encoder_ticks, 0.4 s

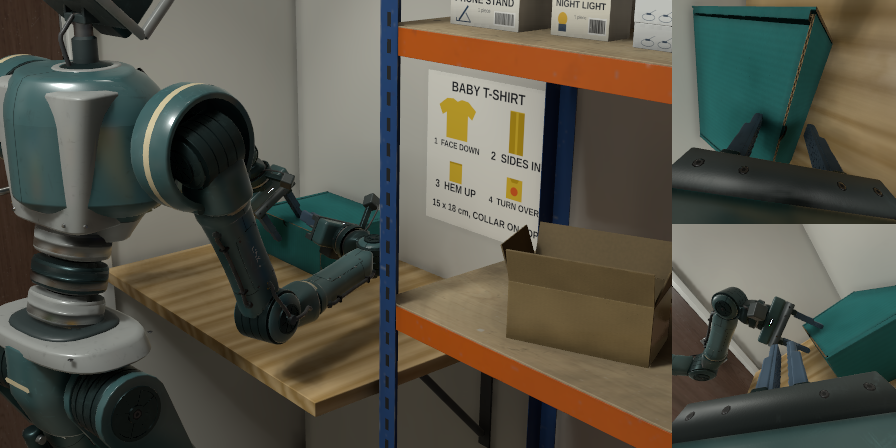R joints 18 0 -6 76 95 -70 -65, 519 3 147, 25 96 8, 91 -21 -37, 10. L joints 35 16 -32 89 20 -81 -69, 589 135 88, 52 -10 -85, -83 16 -53, 59. Torso joints 437. Base. Camera -862 -1271 754, 71 63 -31, 66 -76 -1
2258,2046,1983,2918,3126,1257,1311,10,2445,2228,1680,3065,2279,1124,1262,59,437,0,0,2048

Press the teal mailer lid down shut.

2258,2046,1983,2920,3126,1257,1312,10,2423,2232,1692,3098,2272,1110,1261,59,437,0,0,2048
